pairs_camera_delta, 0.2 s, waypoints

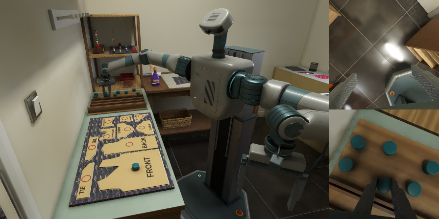R -494 -123 1743, -13 73 67, 89 -21 40, 33. L 298 263 609, 1 90 44, -92 -17 36, 128. Base. Camera 679, -1 -90 -44

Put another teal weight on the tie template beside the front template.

R: position x=+3 y=-18 z=-32 rotation rx=+0.0 ry=-0.4 rz=-0.3 grip=-10 | L: position x=+0 y=+0 z=+0 rotation rx=+0.0 ry=+0.0 rz=+0.1 | base forward=+0 left=+0 turn_left=+0.0
